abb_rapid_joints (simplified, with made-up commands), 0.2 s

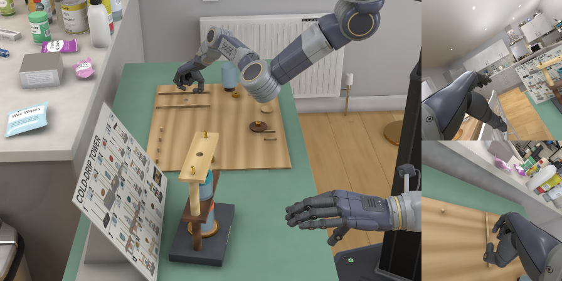R joints 60 56 76 70 -29 -62 -44, 53 -762 87, 0 1 -100, 4 -100 -1, 14, tips 17 26 106, 17 67 108, 6 44 75, -10 40 66, -21 39 60. L joints 4 63 -36 38 107 -47 -67, 712 -67 289, 26 -68 -69, -43 56 -71, 96, tips 15 12 123, 21 -106 124, 4 -106 125, -13 -107 122, -28 -104 102. Torso joints 622. Base. Camera 1501 203 1013, -72 -44 -54, -50 86 -3
T_ROB_R: MoveAbsJ [60.2,56.1,76.0,69.6,-28.8,-61.7,-44.5], v10, fine, tool0;
T_ROB_R: g_MoveTo 14.4;
T_ROB_R: Set_thumb [16.8,25.9,106.2];
T_ROB_R: Set_index [17.4,67.1,107.6];
T_ROB_R: Set_middle [6.4,43.5,74.6];
T_ROB_R: Set_ring [-10.0,40.2,66.5];
T_ROB_R: Set_little [-20.9,39.4,59.7];
T_ROB_L: MoveAbsJ [4.4,63.1,-35.8,38.2,106.7,-46.7,-67.4], v10, fine, tool0;
T_ROB_L: g_MoveTo 96.0;
T_ROB_L: Set_thumb [15.1,12.0,123.1];
T_ROB_L: Set_index [21.1,-105.7,124.2];
T_ROB_L: Set_middle [4.0,-106.2,125.3];
T_ROB_L: Set_ring [-12.5,-106.9,121.5];
T_ROB_L: Set_little [-28.1,-104.4,102.2];
Set_torso [621.6];
Set_base [0.0,0.0,0.0];

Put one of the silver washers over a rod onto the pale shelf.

T_ROB_R: MoveAbsJ [71.0,58.4,74.1,56.3,-30.2,-55.6,-44.4], v300, fine, tool0;
T_ROB_R: g_MoveTo 14.3;
T_ROB_R: Set_thumb [17.0,26.5,106.4];
T_ROB_R: Set_index [16.6,67.7,107.9];
T_ROB_R: Set_middle [6.3,43.5,74.7];
T_ROB_R: Set_ring [-10.1,40.2,66.6];
T_ROB_R: Set_little [-20.9,39.5,59.0];
T_ROB_L: MoveAbsJ [4.4,63.1,-35.8,38.2,106.7,-46.7,-67.3], v10, fine, tool0;
Set_base [0.1,0.1,0.0];
